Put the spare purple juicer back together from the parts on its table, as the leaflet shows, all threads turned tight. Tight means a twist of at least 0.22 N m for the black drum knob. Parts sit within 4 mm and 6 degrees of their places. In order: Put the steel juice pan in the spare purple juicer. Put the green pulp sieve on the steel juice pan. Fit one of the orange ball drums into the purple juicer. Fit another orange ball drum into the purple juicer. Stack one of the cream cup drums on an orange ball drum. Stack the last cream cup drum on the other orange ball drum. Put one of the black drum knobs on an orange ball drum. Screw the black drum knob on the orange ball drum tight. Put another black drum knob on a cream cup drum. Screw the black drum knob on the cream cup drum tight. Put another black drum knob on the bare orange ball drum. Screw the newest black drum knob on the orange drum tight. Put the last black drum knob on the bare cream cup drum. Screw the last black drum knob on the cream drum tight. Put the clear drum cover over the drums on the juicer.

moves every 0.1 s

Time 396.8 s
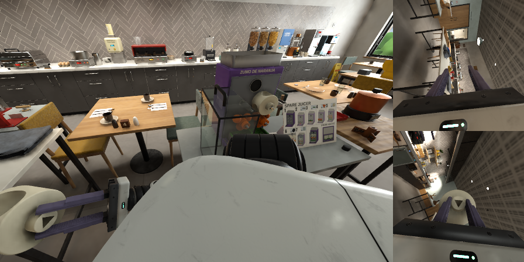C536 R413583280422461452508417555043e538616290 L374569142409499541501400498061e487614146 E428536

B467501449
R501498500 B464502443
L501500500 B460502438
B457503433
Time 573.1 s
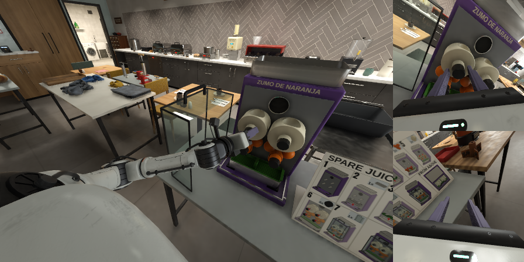C536 R627639233582553521496543410057e552606146 L554583364568518571563436456055e436592318 E540536

L501500499512489492500
L500500499511490493500
L499500499508492494500
L499500499505495496500
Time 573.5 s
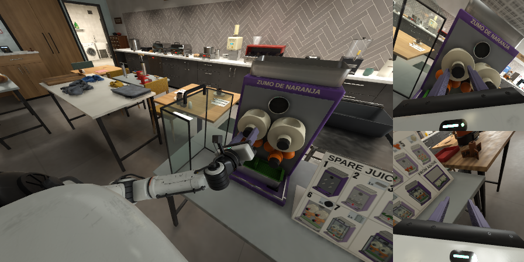C536 R627639233582553521496543410057e552606146 L554583363559502580563436455055e442602308 E540536

hold
hold
hold
L500499500501500500474
hold
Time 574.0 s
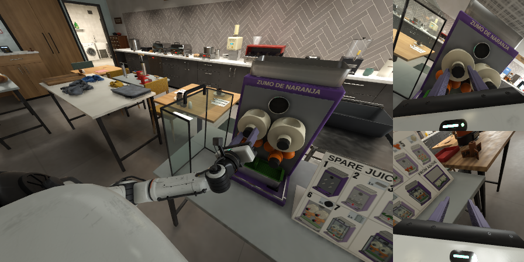C536 R627639233582553521496543410057e552606146 L554583363558500581563436455055e442603307 E540536

hold
hold
hold
hold
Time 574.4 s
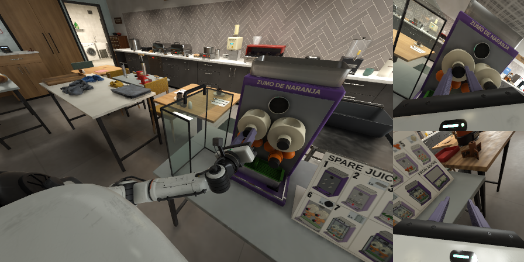C536 R627639233582553521496543410057e552606146 L554583363558499581563437455039e442603307 E540536

hold
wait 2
L501499501
L502500501505500507500e500495508
L502500501517500524500
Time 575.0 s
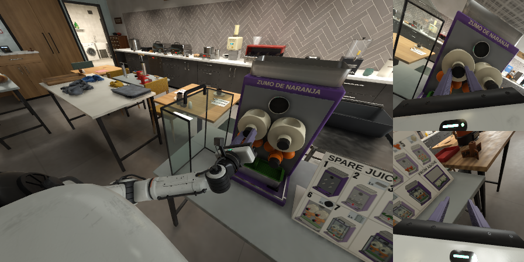C536 R627638233582553521496543410057e552606146 L554583363558500582568445451038e442602308 E540536

L502500502527500539500e497480524
L502500502532500545500
L501501502533500546500e499477524
L501501502532500545500
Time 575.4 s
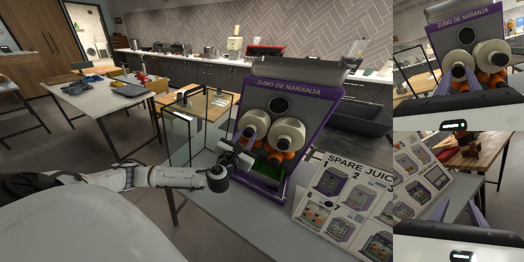C536 R627639233582553521496543410057e552606146 L554583364558500581579523444038e441594318 E540536

L501501502532500545500
L501501502533500545500e502478519
L501501502533500546500
L501501502533500546500
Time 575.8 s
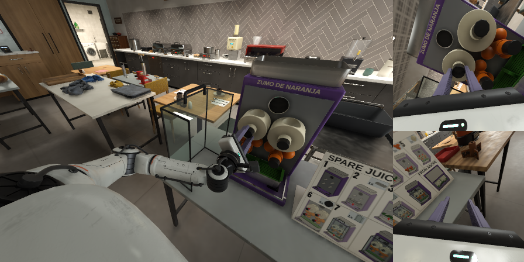C536 R627638233582553521496543410057e552606146 L554583364558500581539588472038e441585326 E540536

L500501503533500545500e504480513
L500501503533499545500
L500500503533499545500e506479512
L500500503533500545500
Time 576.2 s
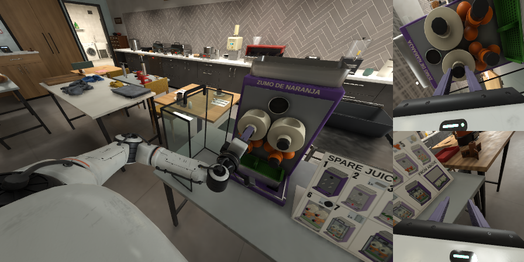C536 R627639233582553521496543410057e552606146 L554583364558500581474595519038e443576331 E540536

L500500503533500545500
L500500503533500545500e507480510
L500499503533500545500
L500499503533500545500
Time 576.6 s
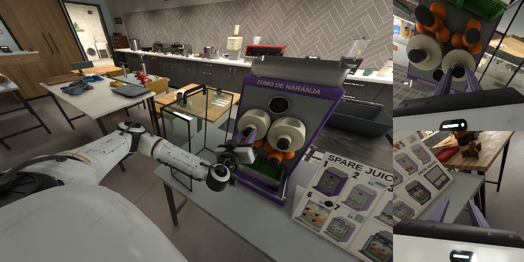C536 R627639233582553521496543410057e552606146 L554583364558500582429549550038e446568336 E540536

L500499503533500545500
L500499503533500545500e509478507
L500499503533500545500
L501499502533500546500
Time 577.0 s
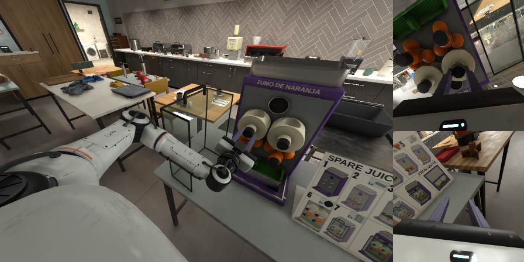C536 R627639233582553521496543410057e552606146 L554583364558500582422468555038e450559338 E540536

L501499502533500546500e512477505
L501499502533500545500
L501499502532500545500
L501499502532500545500e516473502
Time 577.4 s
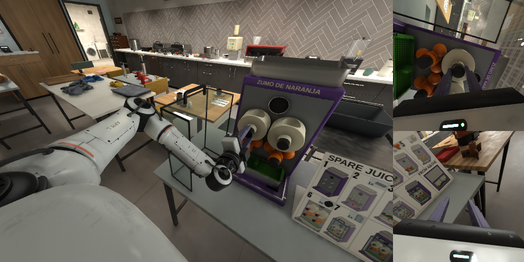C536 R627639233582553521496543410057e552606146 L554583364558500582475405518038e455550340 E540536

L501499502533500545500
L501499502533500546500
L501499502528500539500
L501499502515500521500
